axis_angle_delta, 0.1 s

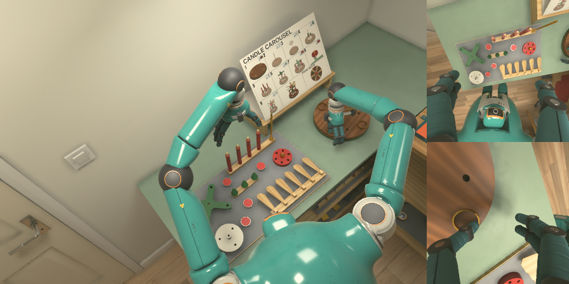R 470 -450 53, -24 4 -97, -94 24 24, 63, tips 0 -42 146, 12 38 147, -12 38 147. L 440 -9 415, 0 0 -100, 0 -100 0, 126, tips 0 75 145, 12 -74 147, -12 -74 147. Base. Camera -161 193 1286, 56 -11 -82, -38 -92 -14

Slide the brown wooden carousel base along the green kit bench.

right position: -1.1 1.6 -0.2; rotation: 0.49 0.75 0.44 0.8; gripper: 5.1; thumb: 0.0 0.2 0.0; index: 0.0 0.0 0.0; middle: 0.0 0.0 0.0
left position: 0.0 0.0 0.0
base: 0.0 0.0 0.0
